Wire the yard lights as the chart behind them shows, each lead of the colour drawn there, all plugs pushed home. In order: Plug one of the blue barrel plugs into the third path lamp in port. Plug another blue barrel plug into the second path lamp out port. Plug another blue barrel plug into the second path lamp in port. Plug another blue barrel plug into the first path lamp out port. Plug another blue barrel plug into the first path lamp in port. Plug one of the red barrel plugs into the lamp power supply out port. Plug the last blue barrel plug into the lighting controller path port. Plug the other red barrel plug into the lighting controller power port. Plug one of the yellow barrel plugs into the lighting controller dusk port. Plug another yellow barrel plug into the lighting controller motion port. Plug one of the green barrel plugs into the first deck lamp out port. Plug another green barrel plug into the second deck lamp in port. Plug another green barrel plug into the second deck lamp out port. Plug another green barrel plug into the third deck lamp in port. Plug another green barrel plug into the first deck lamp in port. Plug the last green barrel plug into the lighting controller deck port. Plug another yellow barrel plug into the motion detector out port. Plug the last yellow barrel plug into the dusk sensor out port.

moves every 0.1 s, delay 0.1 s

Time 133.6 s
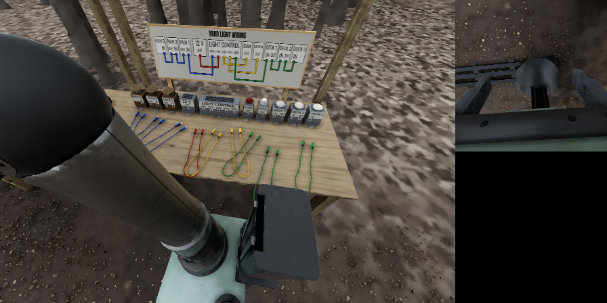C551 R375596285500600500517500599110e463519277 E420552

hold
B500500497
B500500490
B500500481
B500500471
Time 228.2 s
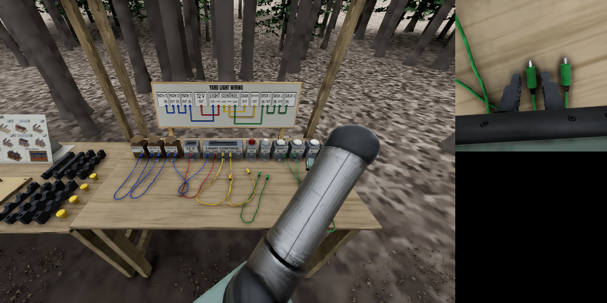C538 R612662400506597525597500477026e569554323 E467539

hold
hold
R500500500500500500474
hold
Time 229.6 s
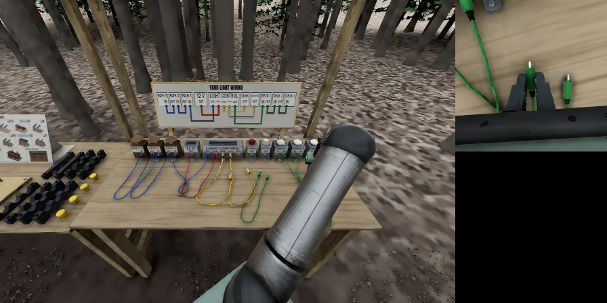C538 R612655410504597526599500485011e569555325 E467539

R495499544500491500500
R497500537500492500500
R498501525501494500500
R499502516501495500500
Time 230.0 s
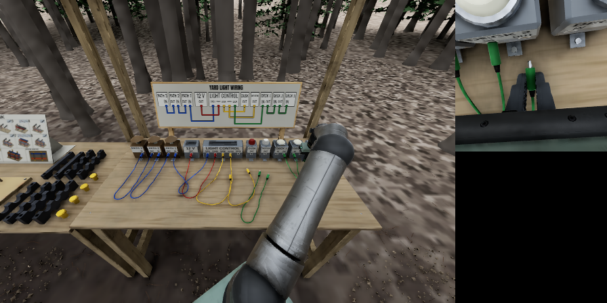C538 R610655427500597525600500497011e570567336 E467539

R499500507
hold
R500500500
hold
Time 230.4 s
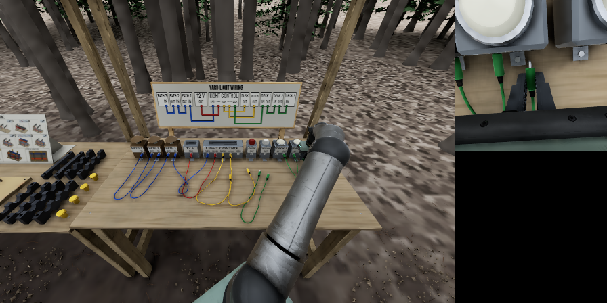C538 R610655430500597526600500500011e570571338 E467539

hold
R500499503501500500500
R501500507502500500500
R501500509
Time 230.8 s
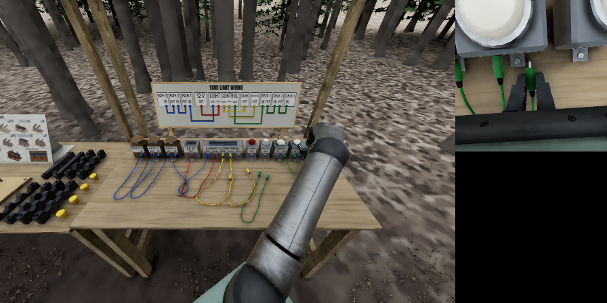C538 R610655431500596527600500500011e570571338 E467539

R500500509
R499500509501500499500
R499499511
R498498513502500500500
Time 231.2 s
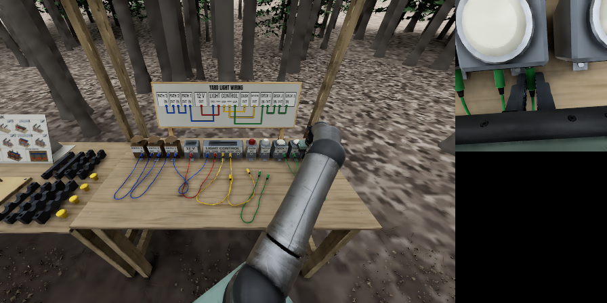C538 R610655434500596528600500500011e570574341 E467539

R497498515504500500500
R497498514
hold
R499499507503500500500
R500499503501500500500
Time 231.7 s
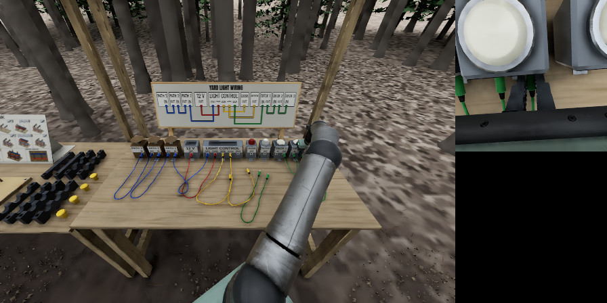C538 R610655436500596527600500500011e570576343 E467539

R500500501
R500500500501500500500
R500500500
hold
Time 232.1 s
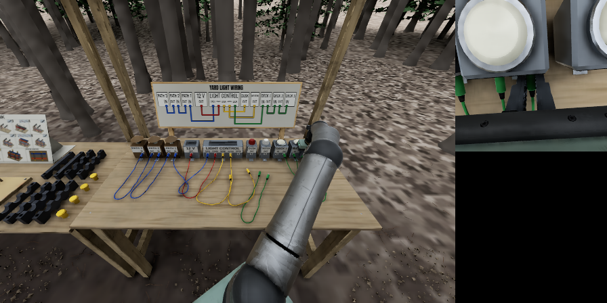C538 R610655435500596527600500500011e570575342 E467539

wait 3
R501500500
hold
R501500499
hold
hold
R501500499500500500515
hold
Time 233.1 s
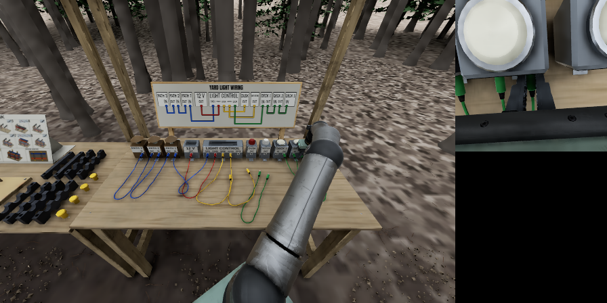C538 R610655435500596528600500500011e570575341 E467539

hold
hold
R500497499
R500491497
R503487488500501500500
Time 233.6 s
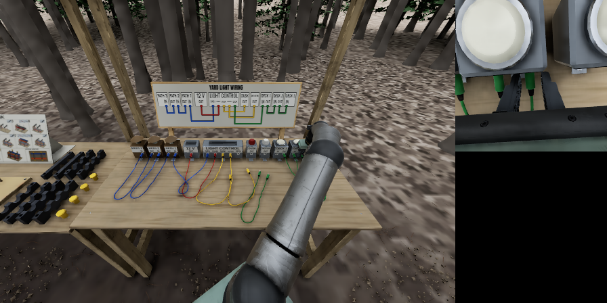C538 R610655435500596528600500500026e570575341 E467539

R508487475501502500500
R513491464502504500500
R516498458502506500500
R517503456503506500500
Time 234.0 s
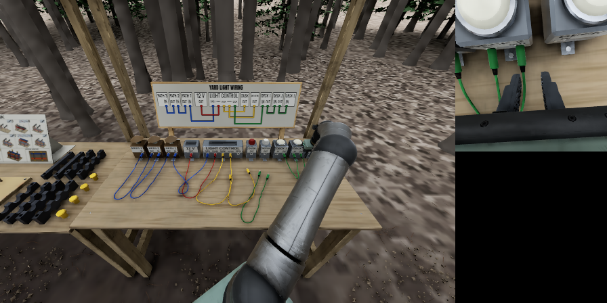C538 R613650425501596529600500497026e571565333 E467539

R518504456503506500500
R516504459503507500500
R514504466503507499500
R511502474502506499500
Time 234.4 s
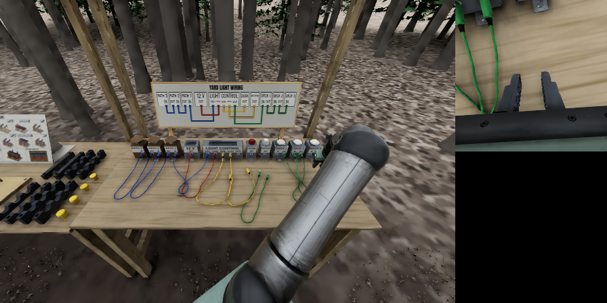C538 R621651406504594534599500487026e573555320 E467539

R507501483502505500500
R504501490502504500500
hold
R500500500
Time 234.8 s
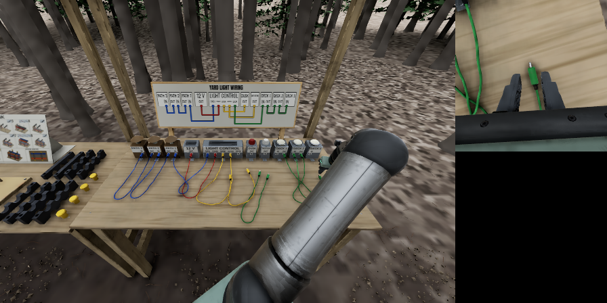C538 R625652398508593537598500479026e574551314 E467539

hold
hold
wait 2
R500500501
hold
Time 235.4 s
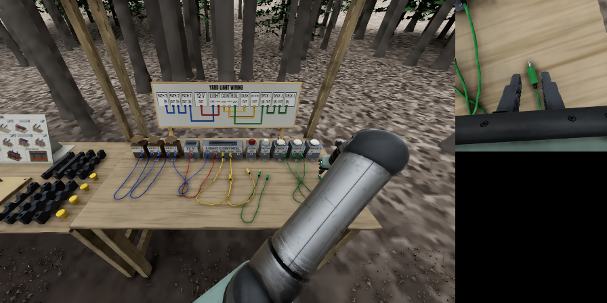C538 R625652398508593537598500478026e574551314 E467539

hold
hold
R501506501500495500500
R502514501500490500500
R502521500500489500500
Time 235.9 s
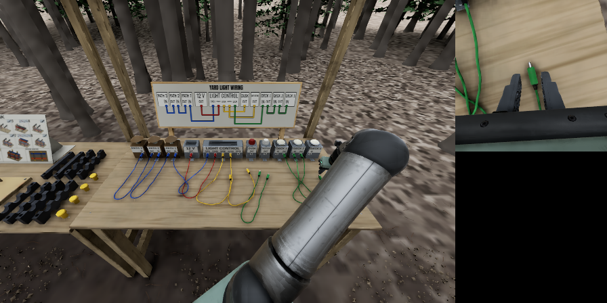C538 R625653398507593537598500481026e575552314 E467539

R500523500500491500500
R499519500500495500500
R500512500500498500500
R500505500
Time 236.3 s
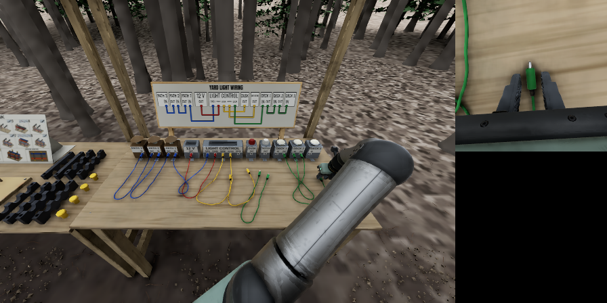C538 R625662398502593537600500494026e580558314 E467539

hold
hold
R500500500500500500474
hold
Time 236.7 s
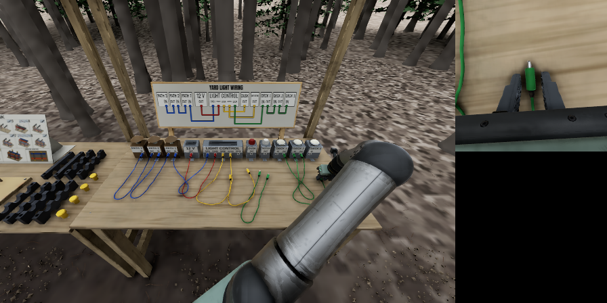C538 R625663398502593538600500495026e581558314 E467539

hold
hold
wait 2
R500492501
R499484504
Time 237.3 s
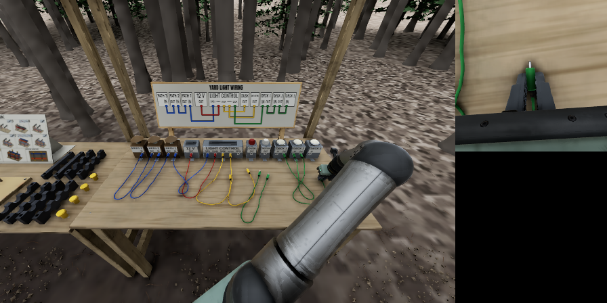C538 R625663398502593537600500495011e581558314 E467539

R499480518500499500500
R500482533
R500489544500498500500
R499495549500498500500
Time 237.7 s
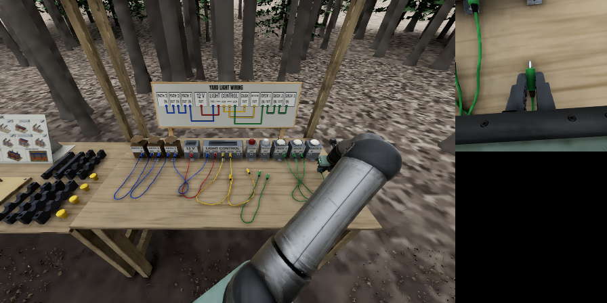C538 R625655408501593537600500496011e579559318 E467539

R499500547500498500500
R499501540
R500501527501499499500
R500501517501499500500
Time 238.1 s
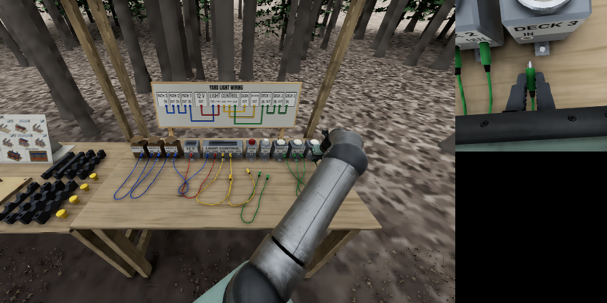C538 R624655427500593537600500499011e578572332 E467539

R499501508
hold
hold
hold
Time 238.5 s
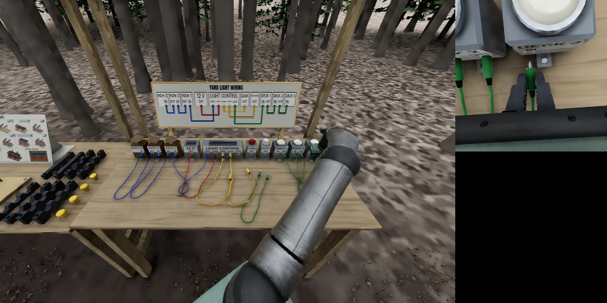C538 R624655430500593538600500500011e578576335 E467539

hold
hold
R501500503
R501500507501500500500
R500500509
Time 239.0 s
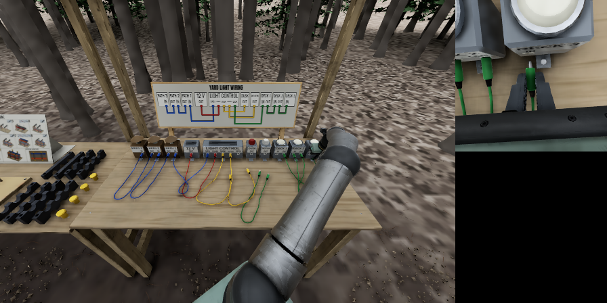C538 R624655431500593538600500500011e578576335 E467539

R500499509
R499500509501500499500
R499500511
R498499513502499500500
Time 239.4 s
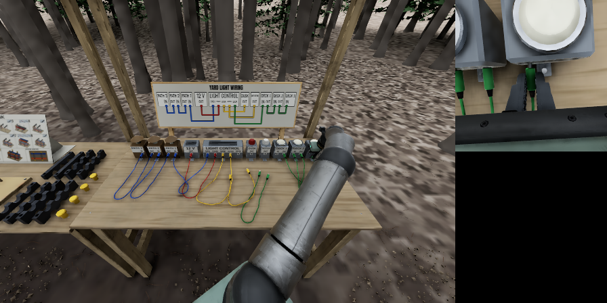C538 R624655435500592539600500500011e578579338 E467539

R497498514503499500500
R496498512
R497498511
R498499507503500500500
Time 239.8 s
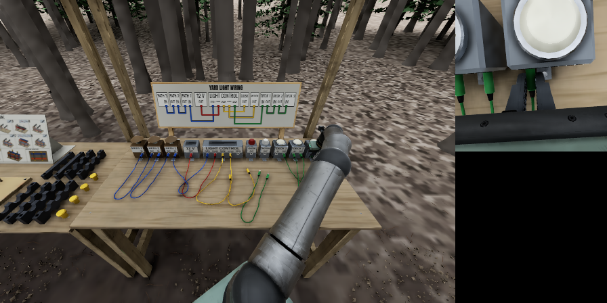C538 R624655436500593538600500500011e577582340 E467539

R500500503502500500500
R500500501
R500500500501500500500
hold
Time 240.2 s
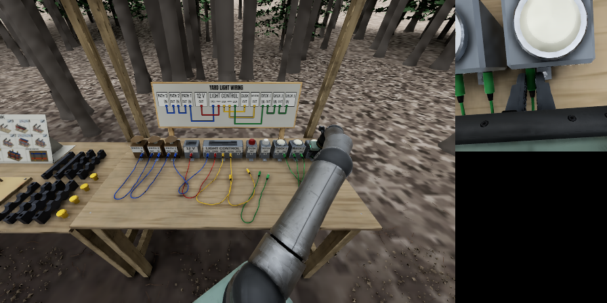C538 R624655436500592538600500500011e577581339 E467539

hold
R500500501500500500515
hold
hold
hold
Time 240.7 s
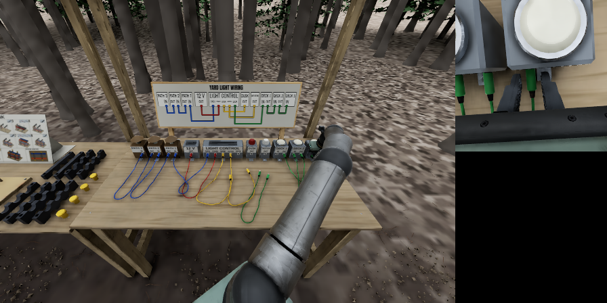C538 R624655436500592538600500500026e577581339 E467539

R500497498
R499490496
R490485491
R475485484e493462481
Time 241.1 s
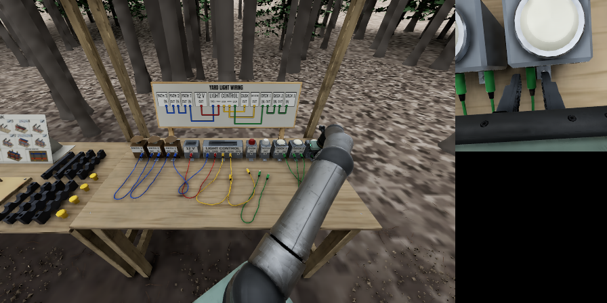C538 R624653435500592539600500500026e577579338 E467539

R463487480499502501500
R456493479499505501500
R453498479498506501500
R453499478497507501500
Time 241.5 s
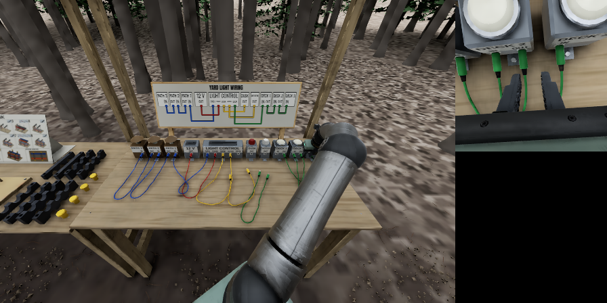C538 R610648427501592538600500496026e571561330 E467539

R454500478497508501500
R453501479497508501500
R454503479496508501500
R454505479496509500500
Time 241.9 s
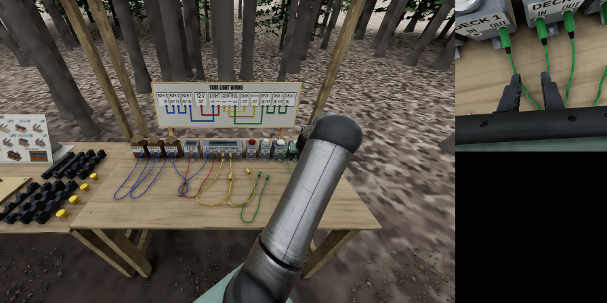C538 R589648417505594534599501485026e557547325 E467539

R454506479497509500500
R453506478497509501500
R457506480497508501500
R462505483497508501500
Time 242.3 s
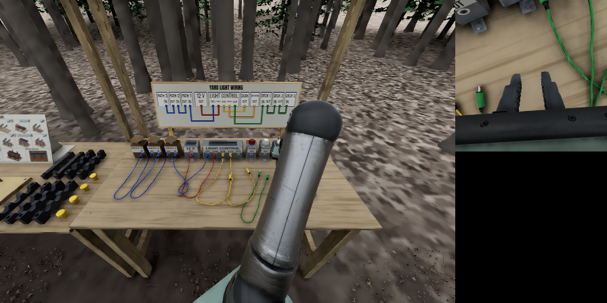C538 R569650408508595529596501471026e542539323 E467539

R471504486497507501500
R481503490497506500500
R489502495498504500500
hold
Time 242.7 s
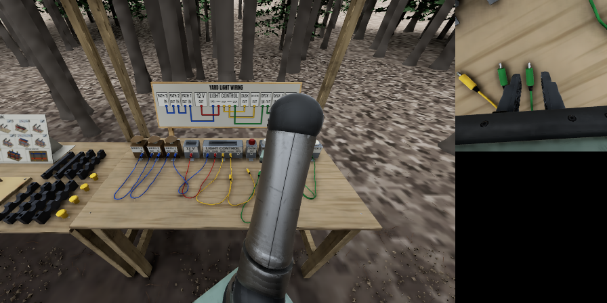C538 R556652401511596524592500461026e532536322 E467539

hold
hold
R500500500
R500503500
R500510500
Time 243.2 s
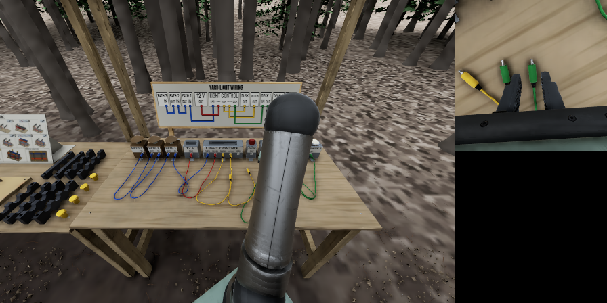C538 R554652401511597523591500459026e531536322 E467539

R501517500
R501522499
R501522499
R501516499
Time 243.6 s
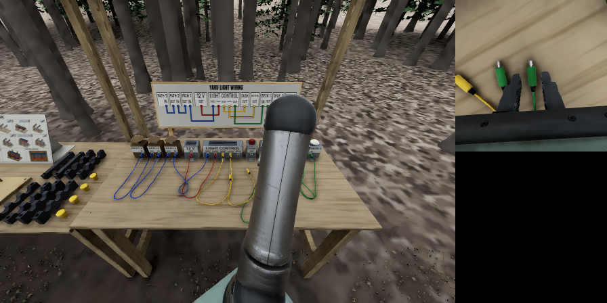C538 R555659401511597523591500459026e532538325 E467539

R501508499
R500502500
hold
R500500500500500500474
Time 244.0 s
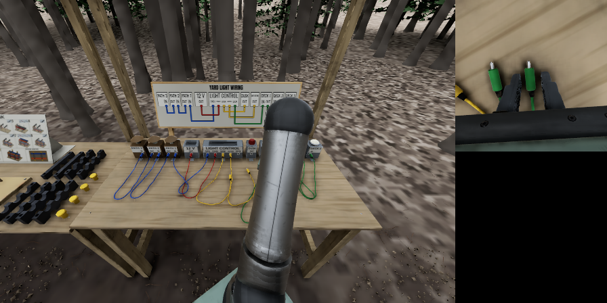C538 R555663401511597523591500459026e532540328 E467539

R500500500
hold
hold
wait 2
R500494500500499500500
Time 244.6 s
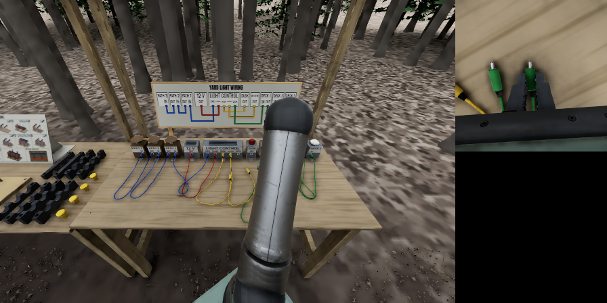C538 R555663401511597523591500459011e532540328 E467539

R501487502
R507481510500496500500
R514480520500492500500
R521487529500489501500
